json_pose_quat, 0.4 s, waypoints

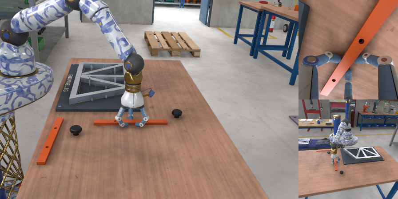R 172 -534 0, -1 0 -100, -75 -66 0, 35, tips 0 -28 133, 21 12 133, -21 12 132. Base. Camera -686 -1162 604, 76 49 -42, 56 -82 6
{"arm": {"position": [0.172, -0.534, 0.000], "rotation": [0.002, 0.911, -0.412, -0.002], "gripper": 0.035, "thumb": [0.000, -0.028, 0.133], "index": [0.021, 0.012, 0.133], "middle": [-0.021, 0.012, 0.132]}, "base": [0.000, 0.000, 0.000]}

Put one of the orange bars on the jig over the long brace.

{"arm": {"gripper": 0.018, "thumb": [0.000, -0.027, 0.133], "index": [0.013, 0.007, 0.133], "middle": [-0.021, 0.012, 0.133]}}
